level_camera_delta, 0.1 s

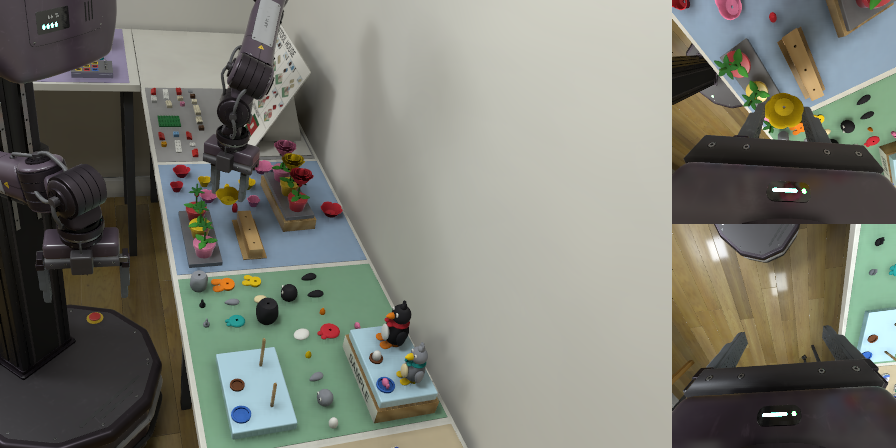R -297 802 805, 0 100 0, 97 0 26, 110. L -106 824 1187, 0 100 0, 96 0 -29, 53. Base. Camera 975, 10 59 80, 99 -16 0

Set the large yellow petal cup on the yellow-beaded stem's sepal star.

R500500500 L460497491501510501499 B500500500
